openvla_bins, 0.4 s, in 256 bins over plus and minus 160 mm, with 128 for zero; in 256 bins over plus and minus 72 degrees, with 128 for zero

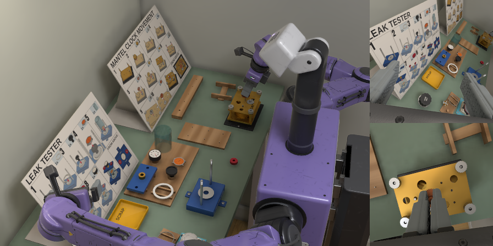R 218 -111 2180, -27 65 72, 40 -60 69, 7. L -264 164 1513, 2 -20 98, 98 -17 -6, 94. Base. Camera 1461, 0 -75 -66

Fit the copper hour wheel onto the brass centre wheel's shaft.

128 129 129 128 128 128 18 128 128 128 128 128 128 255 128 128 128
